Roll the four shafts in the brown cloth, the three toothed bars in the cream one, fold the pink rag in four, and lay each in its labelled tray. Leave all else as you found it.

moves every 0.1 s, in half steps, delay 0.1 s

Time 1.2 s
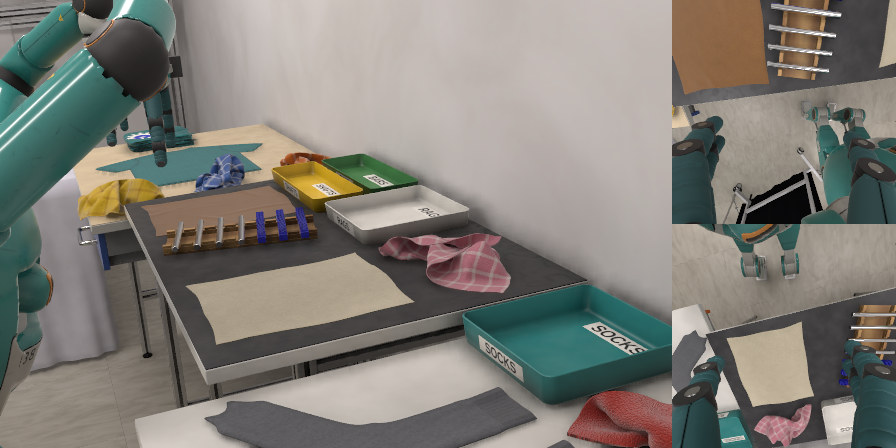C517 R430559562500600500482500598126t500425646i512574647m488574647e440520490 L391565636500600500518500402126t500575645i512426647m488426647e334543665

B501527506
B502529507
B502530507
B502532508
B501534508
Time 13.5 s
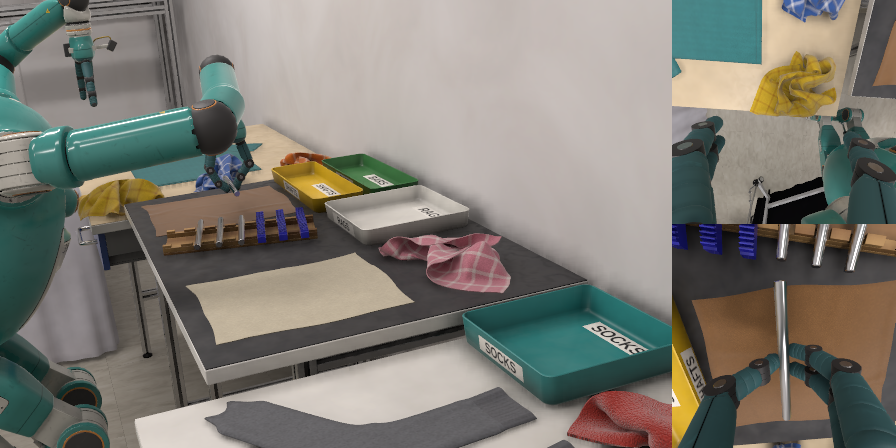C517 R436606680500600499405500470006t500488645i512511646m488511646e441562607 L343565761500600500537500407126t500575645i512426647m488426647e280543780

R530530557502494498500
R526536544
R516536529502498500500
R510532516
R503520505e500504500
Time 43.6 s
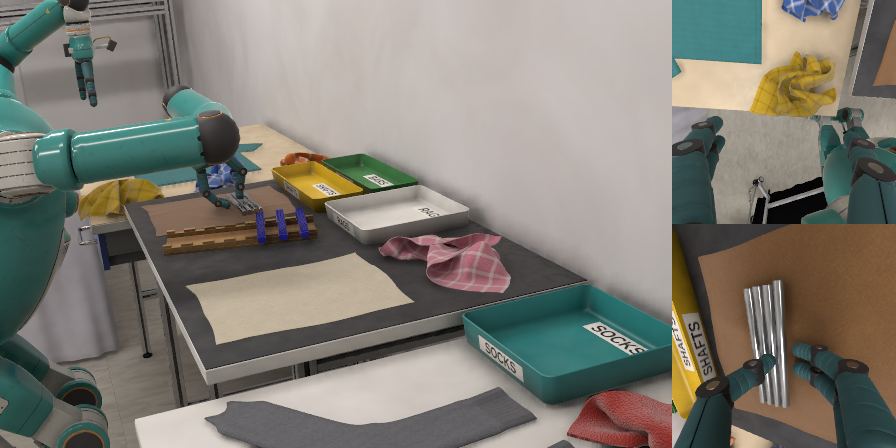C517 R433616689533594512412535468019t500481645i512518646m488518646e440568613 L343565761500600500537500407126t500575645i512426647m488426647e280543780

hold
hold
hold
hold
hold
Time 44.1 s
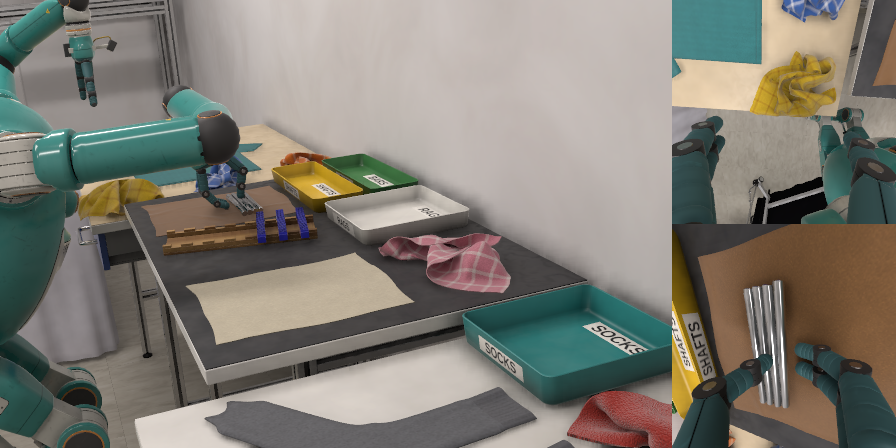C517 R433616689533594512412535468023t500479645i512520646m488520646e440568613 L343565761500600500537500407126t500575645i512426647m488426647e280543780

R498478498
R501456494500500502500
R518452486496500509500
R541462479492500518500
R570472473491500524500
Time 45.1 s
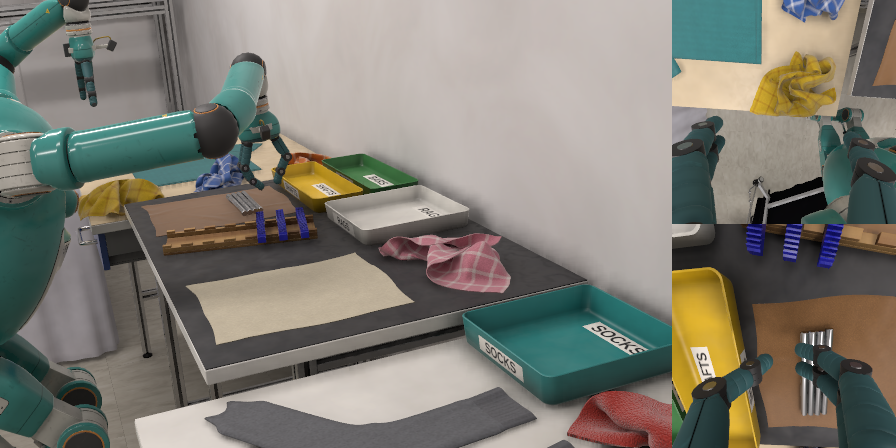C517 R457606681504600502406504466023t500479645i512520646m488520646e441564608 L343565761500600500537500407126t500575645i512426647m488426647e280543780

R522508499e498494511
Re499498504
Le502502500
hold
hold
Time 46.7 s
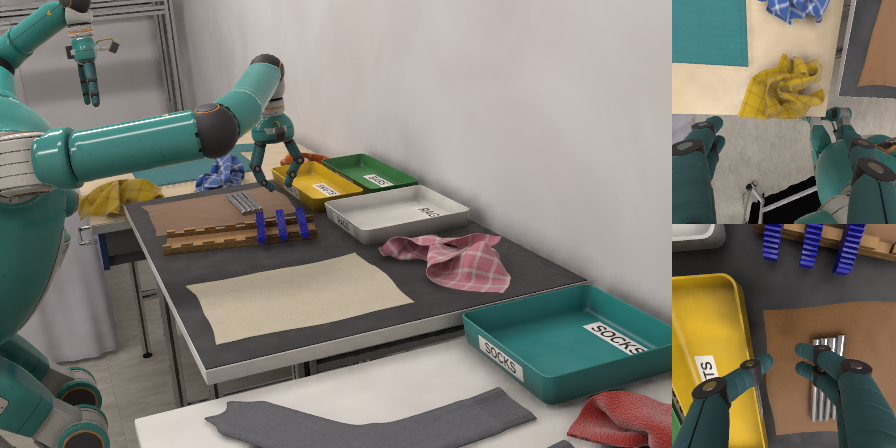C517 R461607681500600500406500466023t500479645i512520646m488520646e441565611 L346566758505600491535490407126t500575645i512426647m488426647e280544780

L520508477484504491500e496510503
L521506475481504490500e499514504
L523504475479504488500e499514504
L525502472477504487500e499516504
L528500470475504487500e499514504
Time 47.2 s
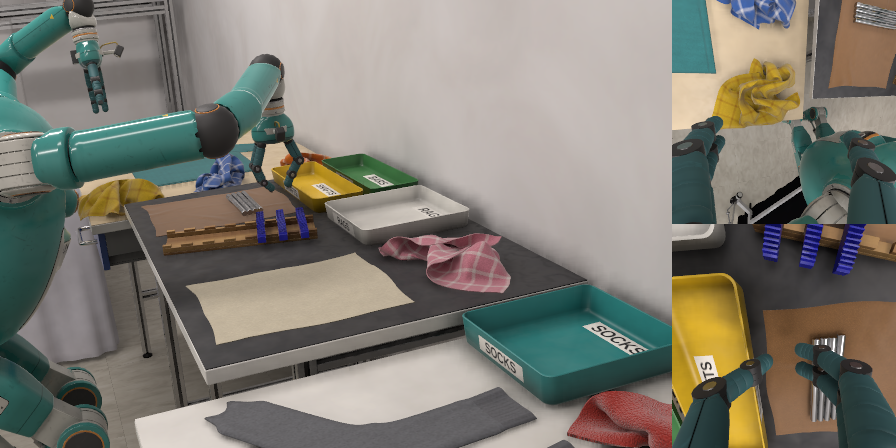C517 R461607681500600500406500466023t500479645i512520646m488520646e441565611 L352568751514596475529472409126t500575645i512426647m488426647e280547781

L530498467472504485500e499516504
L533496464472502483500e501518506
L533492464470502484500e499520506
L535488464468500482500e503520505
L538484465468500482500e508520507
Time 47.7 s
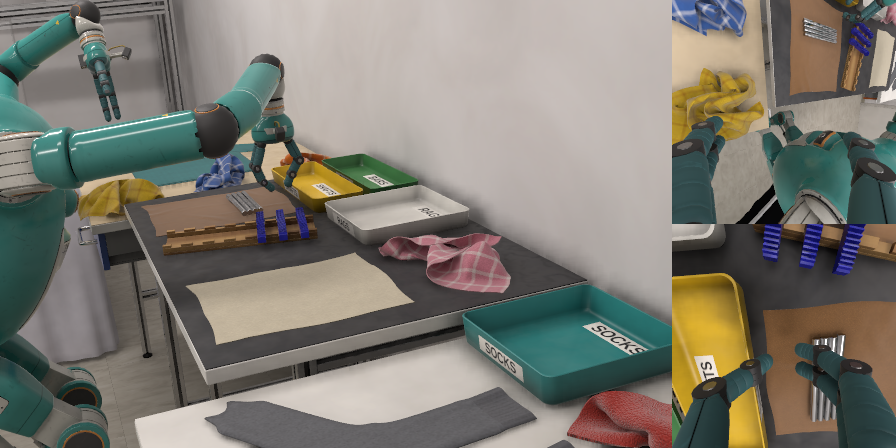C517 R461607681500600500406500466023t500479645i512520646m488520646e441565611 L361566741526583451521445419126t500575645i512426647m488426647e280551782

L540480467467500480500e508524509
L542476469463498481500e508524509
L543470471461496482500e506522507
L544466474461494482500e512524508
L547464480462492484500e510522508
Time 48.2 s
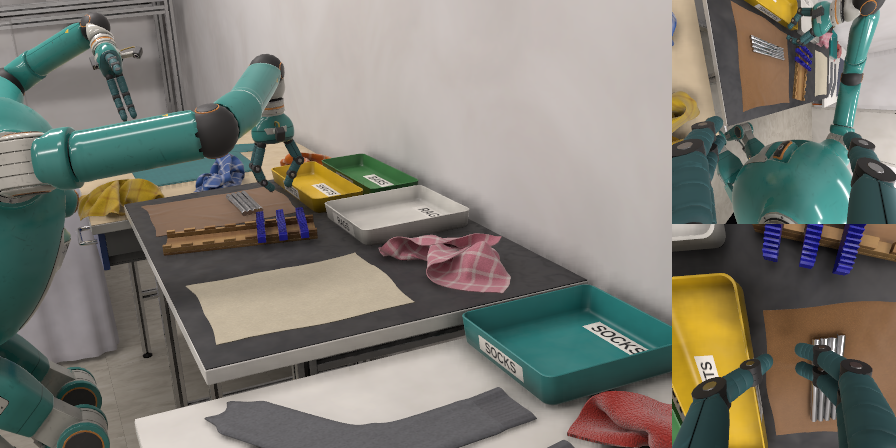C517 R461607681500600500406500466023t500479645i512520646m488520646e441565611 L372559732539557428511420441126t500575645i512426647m488426647e283557785

L550460485462490484500e512520508
L551458489460488484500e514526509
L550456494458488484500e516526509
L551454499458486484500e516526509
L552456505460486484500e518524508
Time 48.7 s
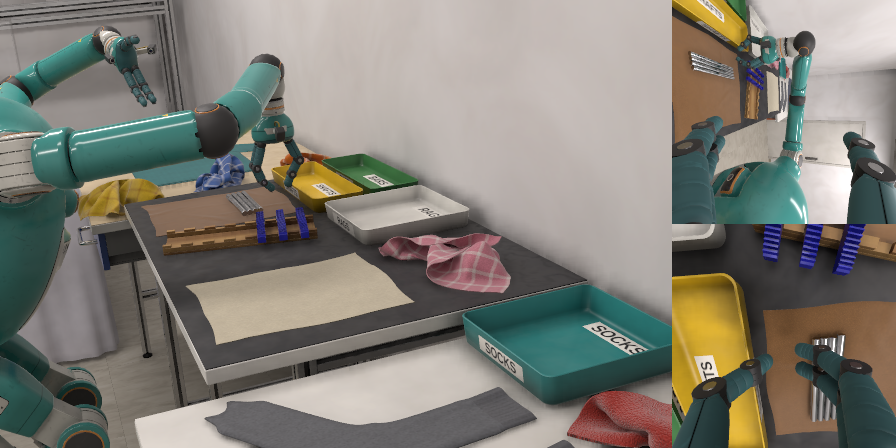C517 R461607681500600500406500466023t500479645i512520646m488520646e441565611 L386547729553522418501403475126t500575645i512426647m488426647e287563787

L551454508460486484500e520528510
L550456514458484486500e520526508
Re500494500 L548458516459482488500e522526508
L549466518461482490500e526530509
L547470519463482491500
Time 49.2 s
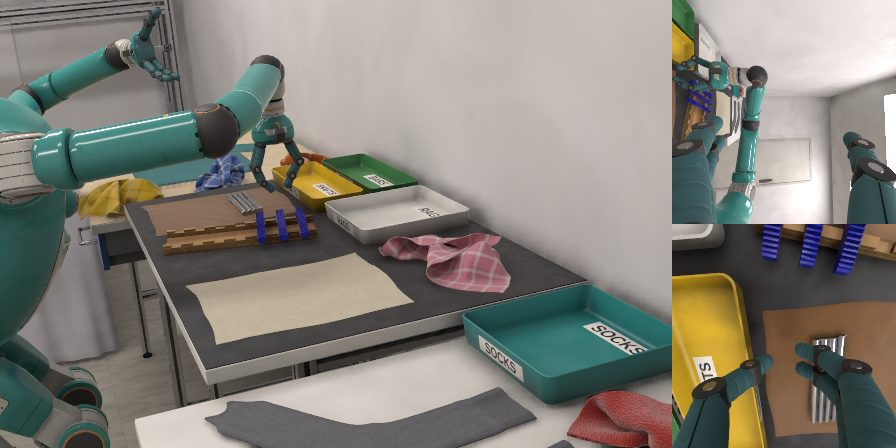C517 R461607681500600500406500466023t500479645i512520646m488520646e441565611 L400535733565484426489401511126t500575645i512426647m488426647e293569789

L551482520465482497500
L555492517468482503500e536522507
L558504514471482508500e536520507
L559518508476482513500e538520506
L561530499479484519500e544514505
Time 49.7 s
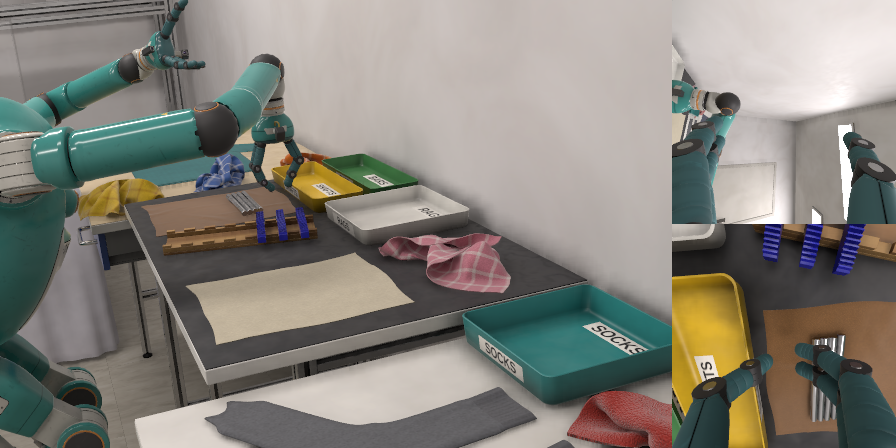C517 R461607681500600500406500466023t500479645i512520646m488520646e441564611 L415532738576465445485409538126t500575645i512426647m488426647e302576791

L561542491485484526500
L557552482492488530500
L553564472496490531500e549500500
L547572461501494535500e549498500
L539580453506498538500e553494497
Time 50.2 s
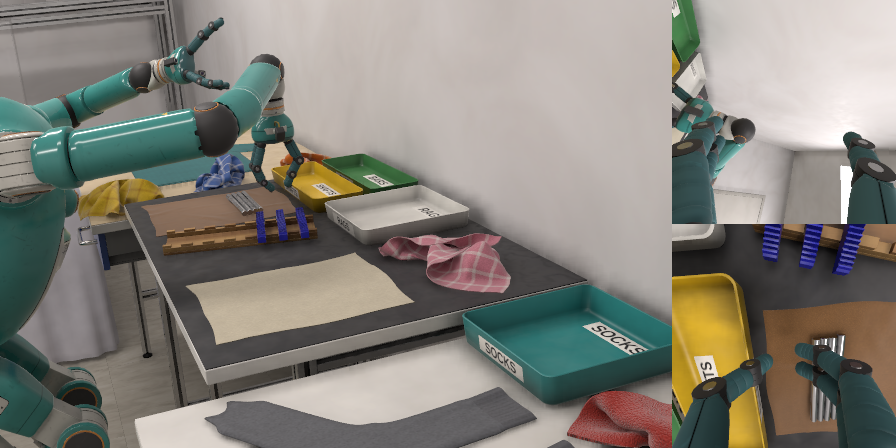C517 R461607681500600500406500466023t500479645i512520646m488520646e441564611 L431546733589481458503411546126t500575645i512426647m488426647e315578792

L530584449511500541500e549488498
L520586451515502542500e546484496
L515586454517502543500
L510586461519502543500
L508580472520502545500e547472492
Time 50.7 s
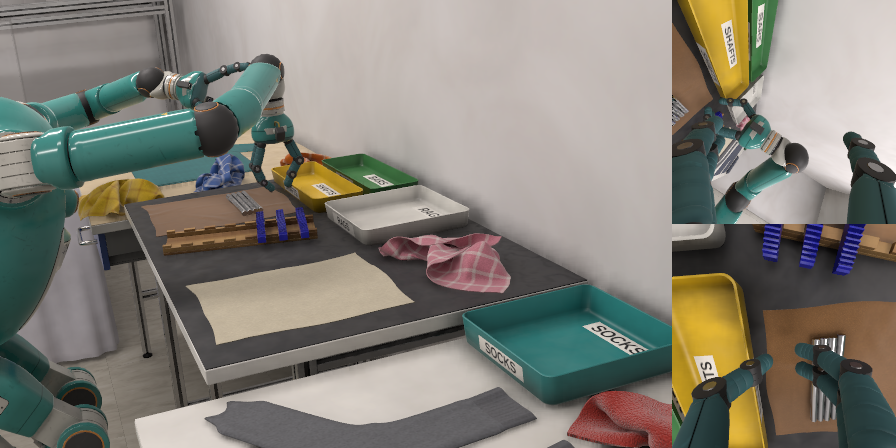C517 R461607681500600500406500466023t500479645i512520646m488520646e441564611 L438569720588520457536414536126t500575645i512426647m488426647e328576791

L509574486518500545500e547470490
L510564498516496546500e549472488
L508556507516494546500e548472486
L507546513515492544500e549468481
L505536515513490542500e545470482
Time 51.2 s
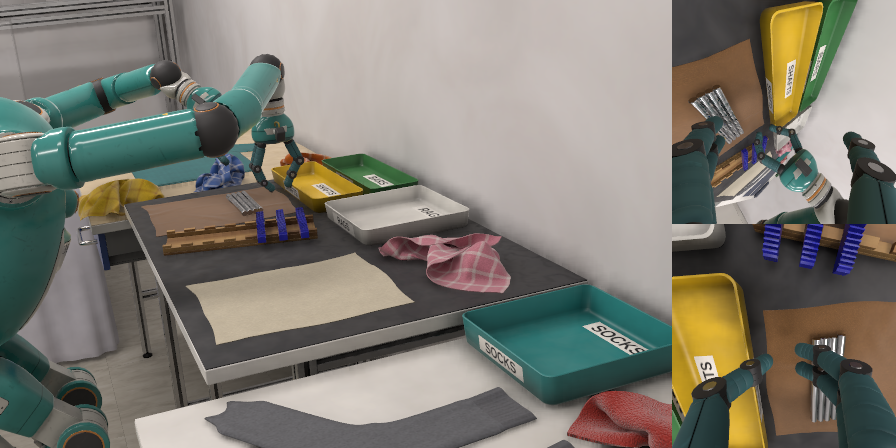C517 R461607681500600500406500466023t500479645i512520646m488520646e441564611 L440588719572560465569432525126t500575645i512426647m488426647e341569788

L502528520513490542500e543466481
L496520521513490540500e541464479
Re500496500 L492510520512490538500e536460478
L488504519512490536500e534462477
L485496517513490534500e533462475
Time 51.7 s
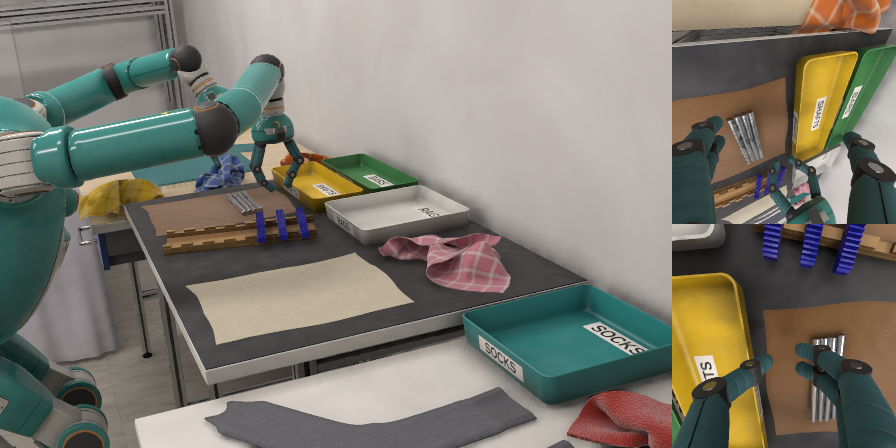C517 R461607681500600500406500466023t500479645i512520646m488520646e440564611 L438595724547586478587459526126t500575645i512426647m488426647e352560783

L483490516513490532500e528460476
L482488514512492530500e524462477
L482482514512494526500e522466477
L480482512509494525500e516470480
L480478510509494523500e512468481
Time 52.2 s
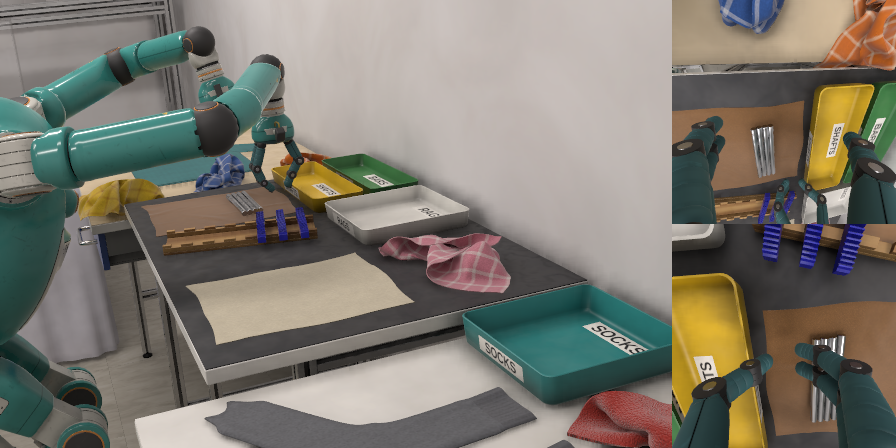C517 R461607681500600500406500466023t500479645i512520646m488520646e441564611 L433592728523597490594481530126t500575645i512426647m488426647e359550777

L481478508508496519500e512470481
L483478508508496517500e509474484
L485480507507496515500e509476484
L487482505507496513500e507480486
L489484504504498511500e506484489
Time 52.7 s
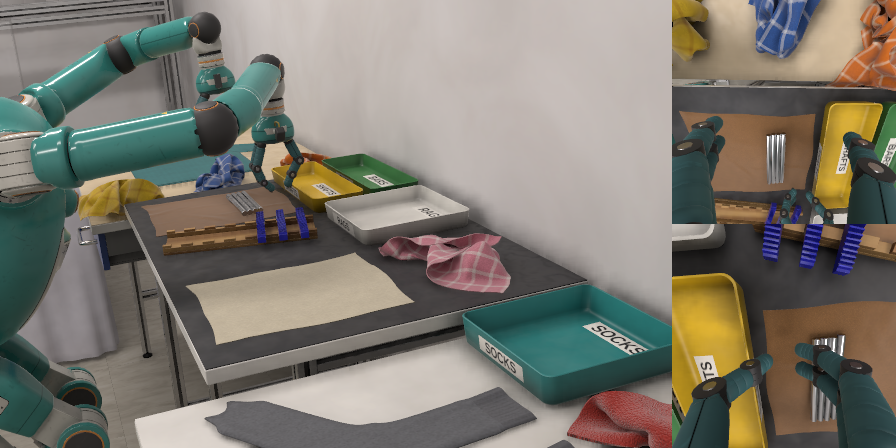C517 R461607681500600500406500466023t500479645i512520646m488520646e441563611 L428586730507600497594495533126t500575645i512426647m488426647e362543773

L491486504504498509500e504488491
L492490502e503490493
L494492501501500504500
L496496503501500504500
hold
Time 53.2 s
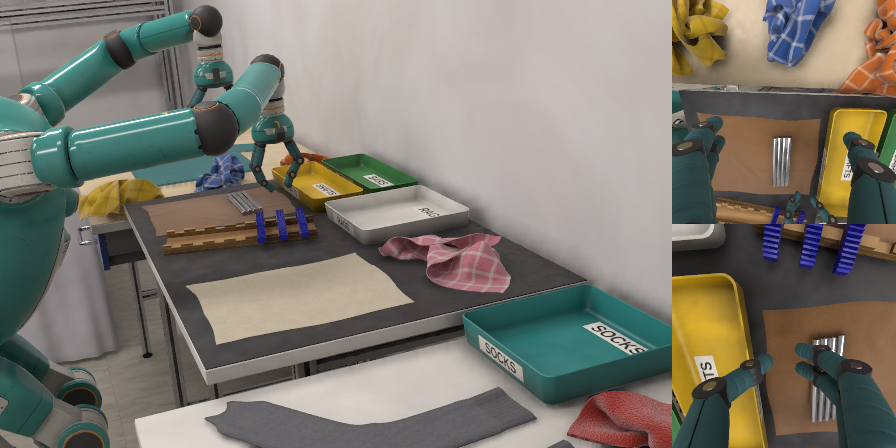C517 R461607681500600500406500466023t500479645i512520646m488520646e441563611 L425583731500600500594500534126t500575645i512426647m488426647e363539771

hold
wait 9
L507502494t500498500i500502500m500502500
L516504488t500490500i500510500m500510500
L523506483t500488500i500512500m500512500
L526508480t500489500i500511500m500511500
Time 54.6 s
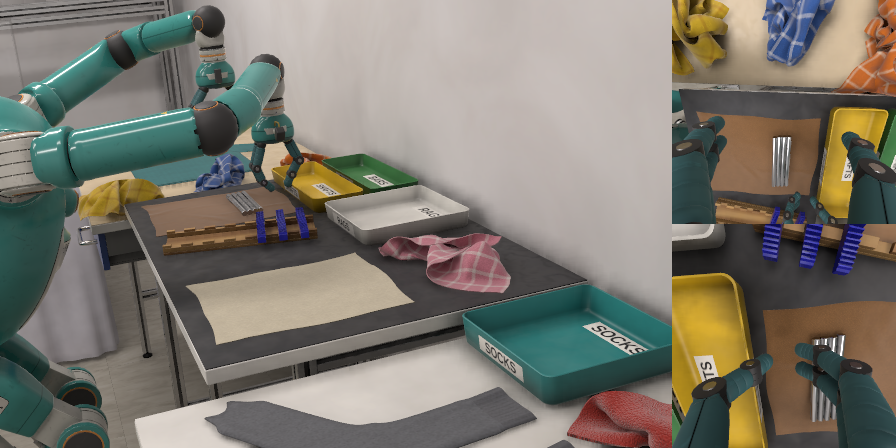C517 R461607681500600500406500466023t500479645i512520646m488520646e441563611 L427584730500600500594500534124t500571646i512430647m488430647e365540769

L526512478t500492500i500511500m500511500
L526512480t500494500i500511500m500511500
L525514481t500495500i500511500m500511500
L525514481500500498500t500494500i500511500m500511500
L523516483t500493500i500511500m500511500
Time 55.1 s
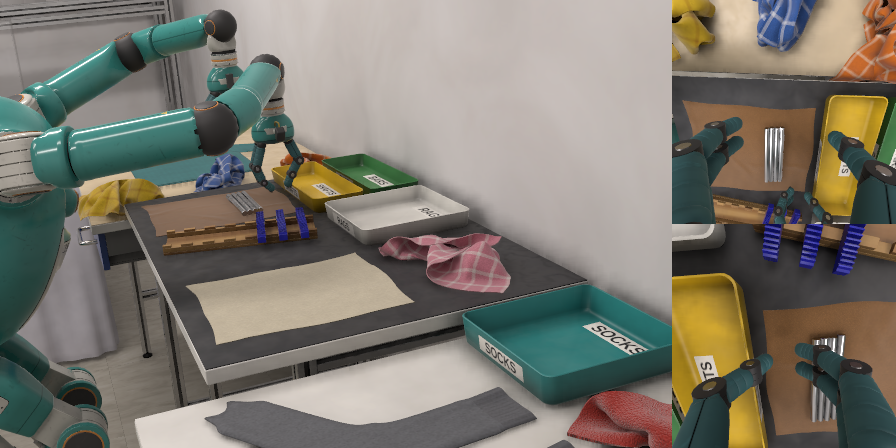C517 R461607681500600500406500466023t500479645i512520646m488520646e440563611 L434587725499600500594501534092t500557646i512448647m488448647e371541764

L521516485t500492500i500511500m500511500
L521518485t500491500i500512500m500512500e517502482
L521518483t500491500i500512500m500512500
L519518484t500491500i500512500m500512500
L518520486t500492500i500512500m500512500
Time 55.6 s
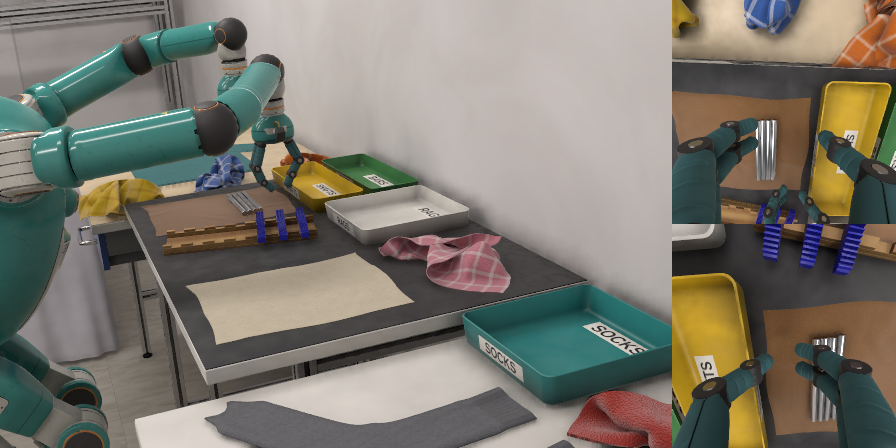C517 R461607681500600500406500466023t500479645i512520646m488520646e440563611 L440591721500600500594500534063t500545646i512465647m488465647e376543759

L518520488t500489500i500511500m500511500
L516522488t500488500i500506500m500506500
L514522489t500487499i500504499m500504499
L514522489t500494499
L514524489t500493498i500508498m500508498
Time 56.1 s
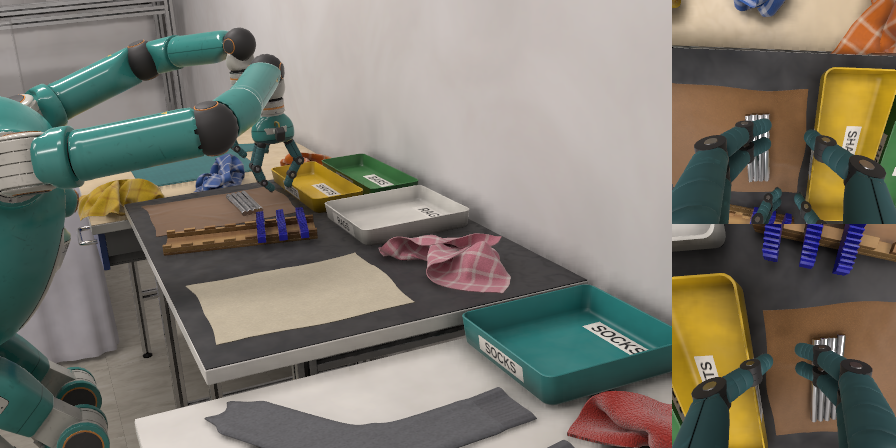C517 R461607681500600500406500466023t500479645i512520646m488520646e440563611 L444597717500600500594500534033t500529646i512479647m488479647e380546756

L512528491t500497500i500501500m500501500
L511530492t500496501
L511530492t500496500i500501500m500501500
L507524494t500486495i500510497m500510497
L505514497t500499500i500498501m500498501
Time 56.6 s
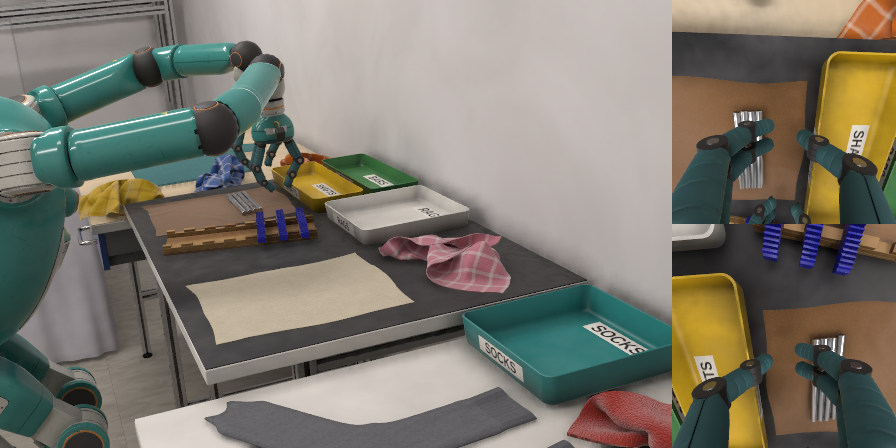C517 R461607681500600500406500466023t500479645i512520646m488520646e440563611 L447604715500600500594500534023t500522646i512482646m488482646e383550753

L502506500
hold
hold
L500500500i500499500m500499500
hold
hold
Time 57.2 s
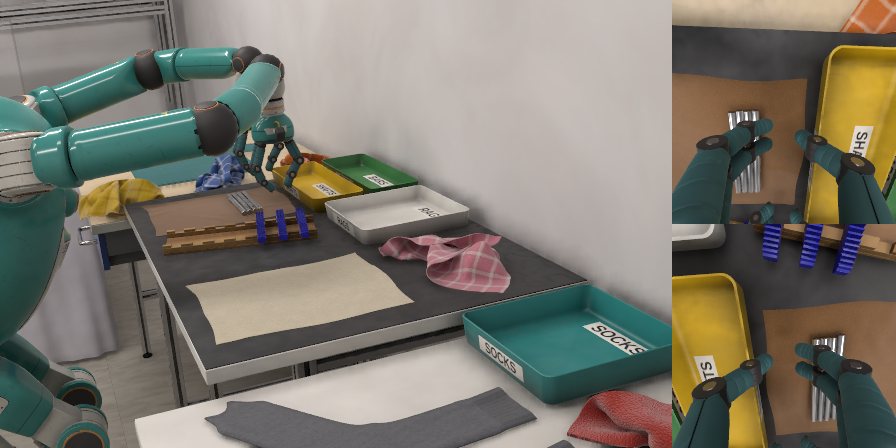C517 R461607681500600500406500466023t500479645i512520646m488520646e441563611 L448606714500600500594500534024t500521645i512480647m488480647e384551753

R500502500 L500502500
R500506500 L500508500
R500510500498500502500 L500512502e502496498
R500512500 L500512502500498502500e502500498
R500510502 L500510502e500502500
R502510502 L500510502e500506502
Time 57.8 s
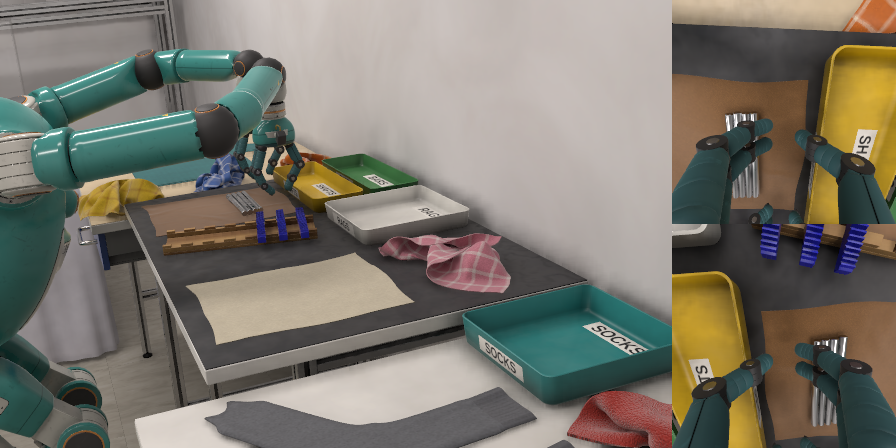C517 R461609681499600500406499466023t500479645i512520646m488520646e441565611 L448609715499600500594500535024t500521645i512480647m488480647e384551753

R500512500 L500512502e500506502
R500510500 L500512502
R502510500 L500512502
R502510500500500502500 L500512502498500502500
R500512500 L500512502
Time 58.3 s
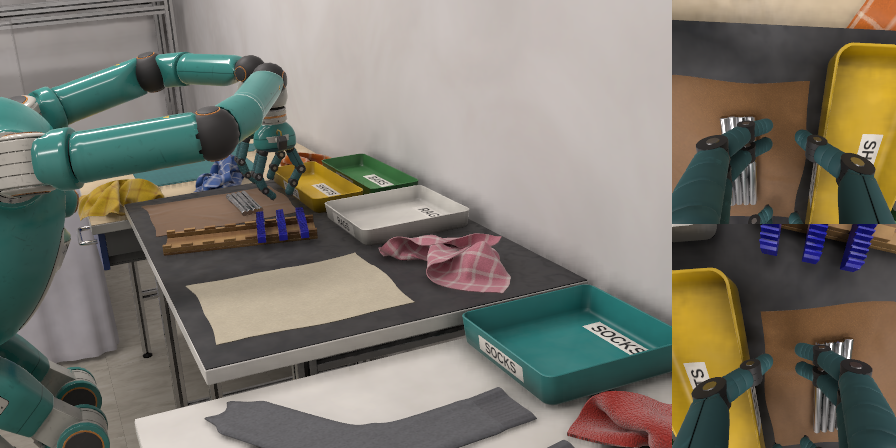C517 R461612681499600500406499466023t500479645i512520646m488520646e441566611 L448612715499600500594501535024t500521645i512480647m488480647e384553753

R500510502 L500510502
R500510502498500500500 L500510502
R500510500 L500510502
R500512500 L500512502
R502510500 L500512502
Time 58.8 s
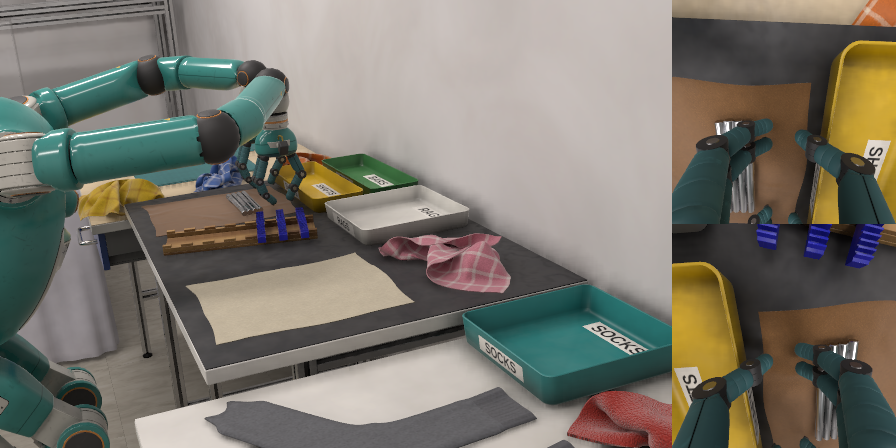C517 R461615681498600499406498466023t500479645i512520646m488520646e441567612 L448615716498600499594502535024t500521645i512480647m488480647e384554753

R502510500 L500512502500500502500
R500510500500500502500 L500510502
L500506500
hold
Rt500499501
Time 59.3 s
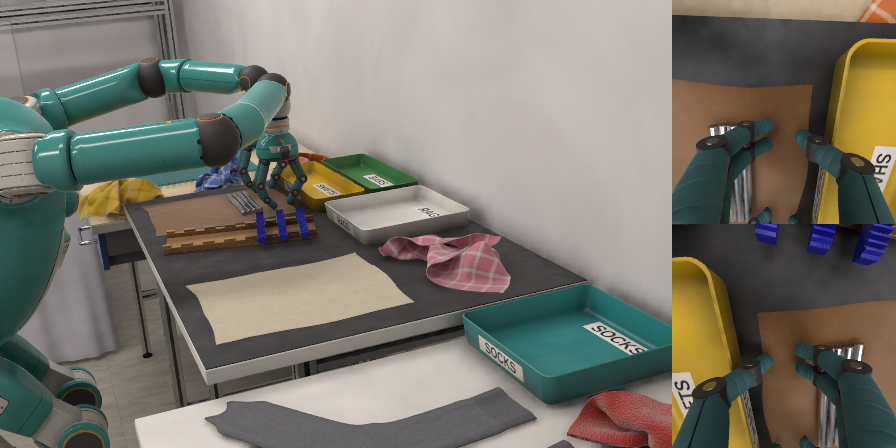C517 R461617681497600499406497466023t500479645i512520646m488520646e441569612 L448617716497600500594502535024t500521645i512480647m488480647e385556753

hold
L500500500
R500504500 L500502500
R500506500 L500506500
R500508500t500501499 L500508500
R500508500 L500508500
L500508500
L500508500
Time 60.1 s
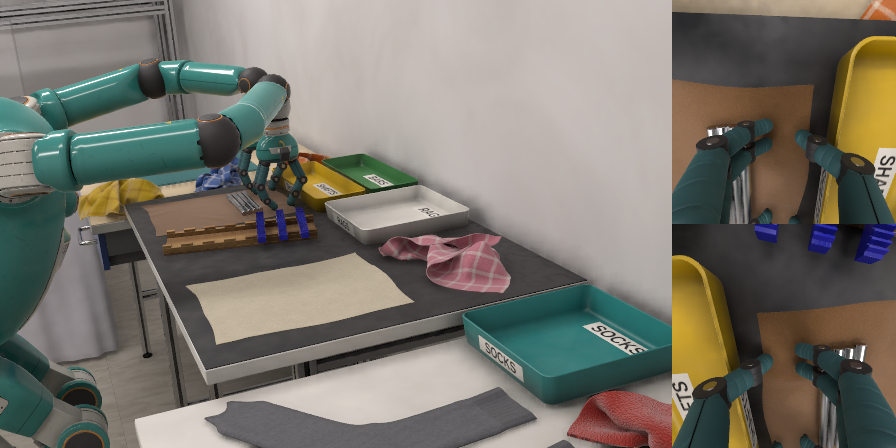C517 R461618681498600499406497466023t500480645i512520646m488520646e441569611 L448618716498600500594502535024t500521645i512480647m488480647e385557754

Rt500499501 L500508500
R500508500 L500508500
hold
Lt500502501
hold
Rt500498501
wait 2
Rt500503501i500495500m500496500 Lt500496501i500506500m500506500
hold
Rt500504500i500495500m500496500 Lt500495500i500506500
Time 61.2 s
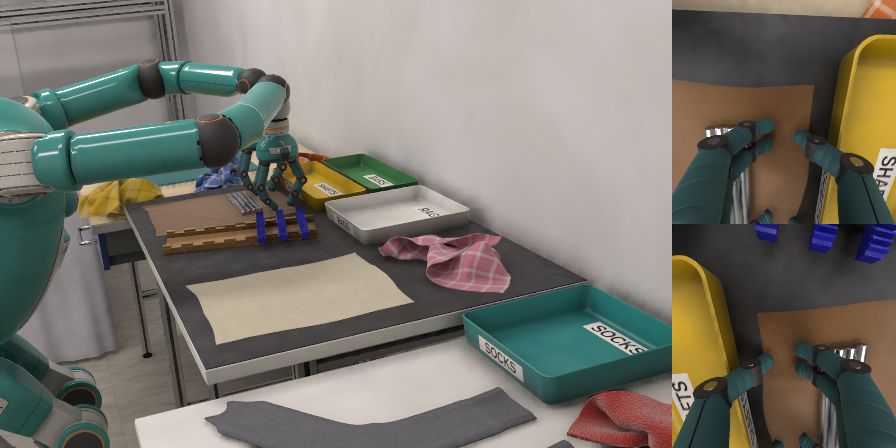C517 R461618681498600499406498466020t500481645i512518647m488518646e441569611 L448619716498600500594502535019t500519646i512482647m488482647e385557754

Rt500505500i500495500m500496500 Lt500495500i500506500m500506500
Ri500495500m500496500 Lt500495500i500506500m500506500
Rt500504500i500495500m500495500 Lt500495500i500506500m500506500
Rt500504501i500495500m500495500 Lt500495500i500506499m500506499
Ri500495500m500495500 L500510502t500496500i500506499m500506499
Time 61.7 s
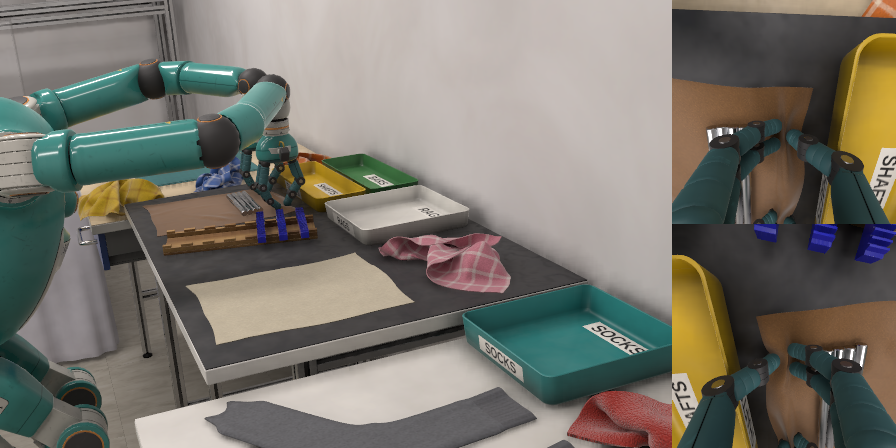C517 R461618681498600499406498466007t500488645i512512647m488512647e441569612 L448619716498600500594502535003t500511645i512490647m488490647e385557754

Rt500504501i500495500m500495500 Lt500496501i500506500m500506500
Rt500504500i500494500m500495500 L500508502t500496501i500505500m500505500
R500508500t500505500i500494500m500495500 Lt500496500i500506500m500506500
Rt500505500i500494500m500494500 Lt500497499i500504499m500503499
R502508500t500505500i500498499m500494499 Lt500485493i500514494m500513494
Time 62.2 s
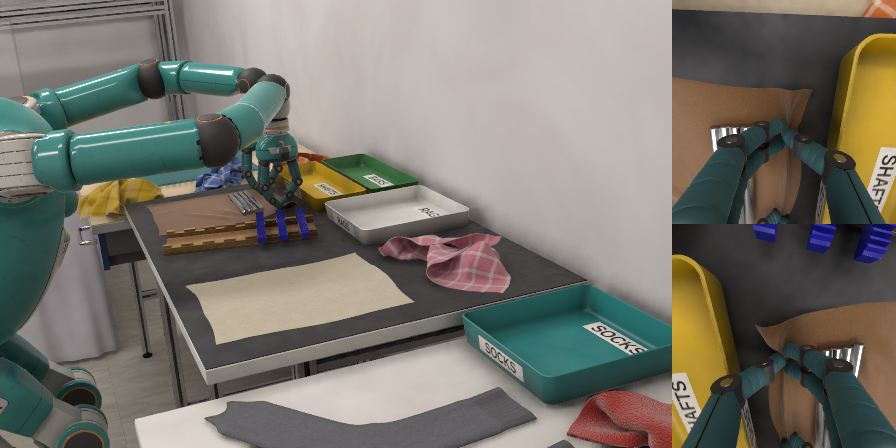C517 R461618681497600499406497466000t500493646i512506648m488507647e441569612 L448618716498600500594502535000t500507646i512494648m488494648e385557754

Rt500503499i500496499m500497499 L500510502t500474484i500522488m500521488
Rt500515492i500486494m500487494 Lt500469479i500526484m500526485
Rt500524485i500477489m500479489 Lt500470480i500526485
R502508498t500530480i500473485m500475486
Rm500476486
L501508504
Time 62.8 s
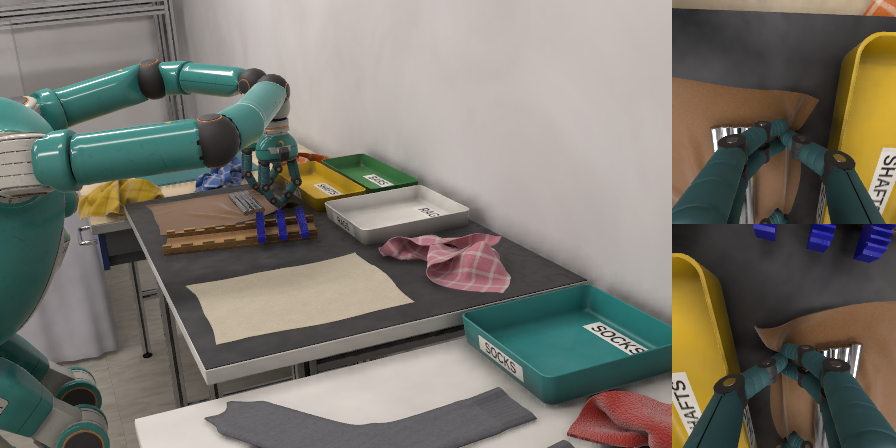C517 R461618681497600499406497466000t500496645i512505647m488504647e441569612 L448619716498600499594502535000t500505645i512496647m488495647e385557754

Rt500528481
hold
R504508497 L501510504
hold
hold
R504510499
L501508504
R504508497
L501510504
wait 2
R504504497 L501504504
R502498498 L498500502
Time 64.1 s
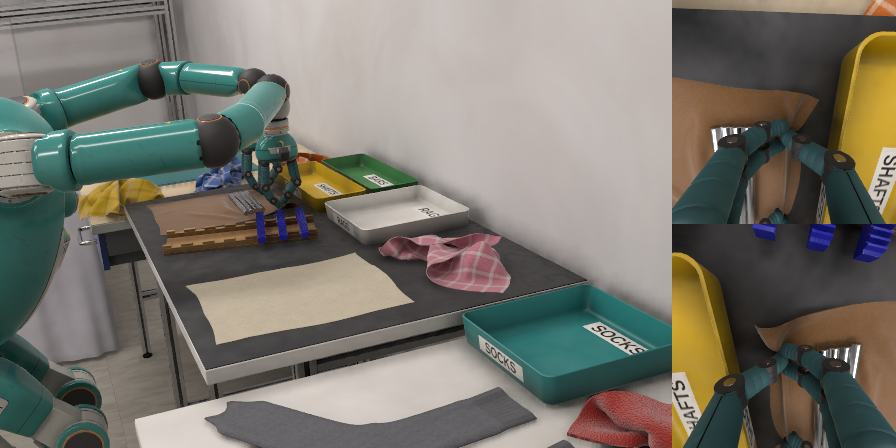C517 R461618681497600499406497466000t500496645i512504647m488504647e441569612 L448619716498600499594502534000t500505645i512496647m488495647e385557754

R500492498 L496492503
R497484496500502498500 L494486501500502500500
R495482495500500492500 L494482501501502496500
R493482495503500487500 L492482500504500489500
R491484494505500487500 L487484499505498487500
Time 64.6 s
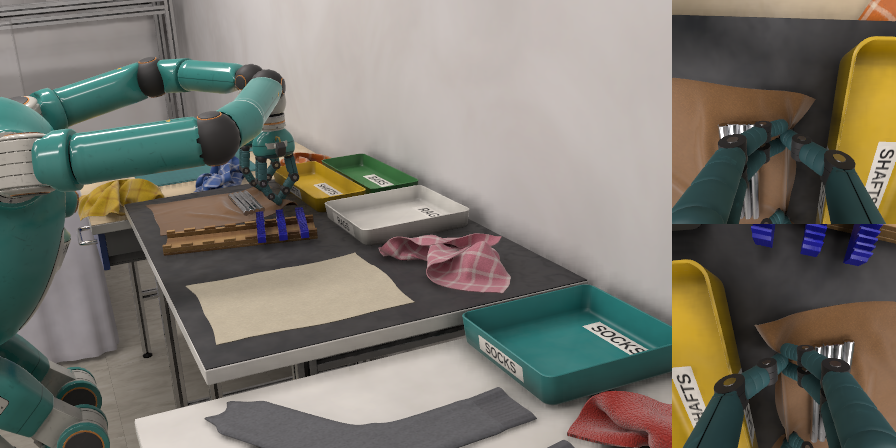C517 R460615681501600500406501466000t500496645i512504647m488504647e441568611 L447616715500600500594500533000t500505645i512496647m488495647e384556754

R489484494503502487500 L485484499505500487500
R492488493502502489500 L489488498504500489500
R495492495503500493500 L492492500503500493500
hold
hold
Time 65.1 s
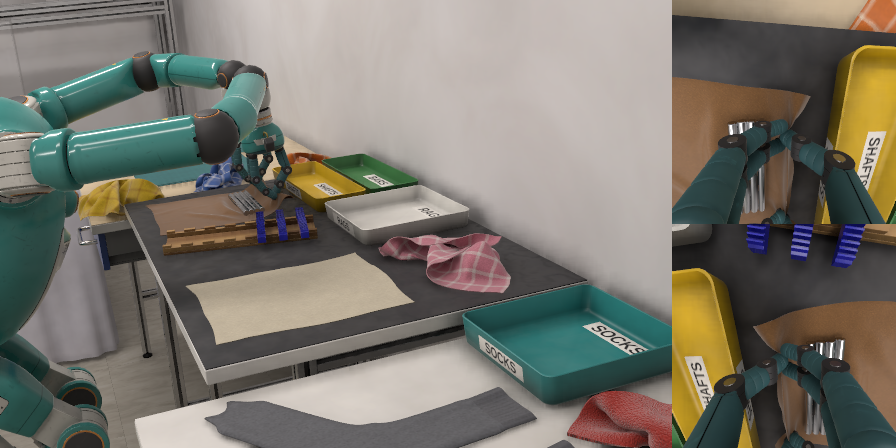C517 R457612680510599503407510466000t500496645i512504647m488504647e441566606 L444613714509600503594490533000t500505645i512496647m488495647e380552758

hold
R497496496501500494500 L496496501503498493500
R491494496503500487500 L492494500505498487500
R485490495506502480500 L485490497506500482500
R482490494508502478500 L482490494508500478500e479478517
